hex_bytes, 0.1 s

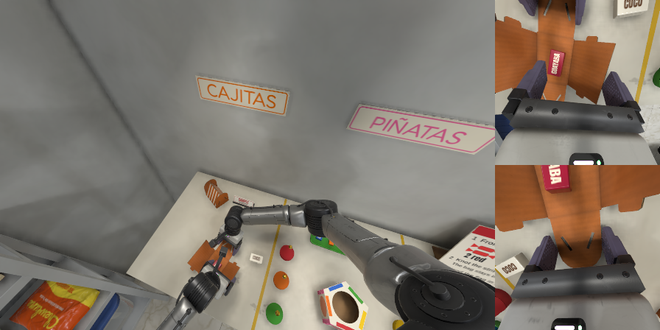R -88 841 240, -22 91 -36, -83 2 56, 75. L -101 772 118, 18 90 39, 83 7 -56, 94. Base. Camera 861, 0 76 65, 100 0 0

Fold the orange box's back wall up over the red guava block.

8008008008008008003B481C73F7D280080080001B800800800
